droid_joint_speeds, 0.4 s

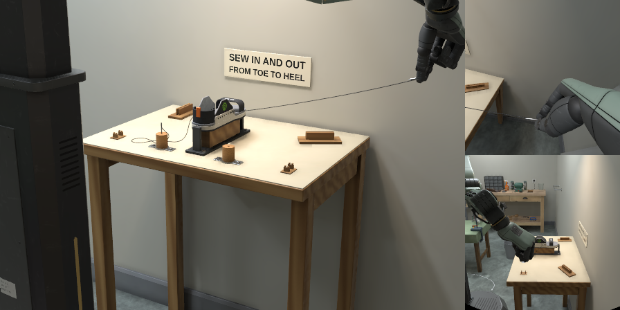R joints 58 51 45 32 -80 -41, 563 -531 1072, -2 25 -97, 97 -23 -8, 0, tips 19 46 149, 23 63 151, 8 53 80, -13 50 71. Torso joints 817. Base. Camera -889 -977 1380, 79 52 -33, 55 -83 1

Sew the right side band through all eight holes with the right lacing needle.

[0.14, 0.03, -0.08, 0.11, -0.19, -0.03, 1.00, 0.000, 0.000, 0.000, 0.000, 0.000, 0.000, 0.000, 0.000, 0.000, 0.000, 0.000, 0.000, 0.000, 0.000, 0.000, 0.000]
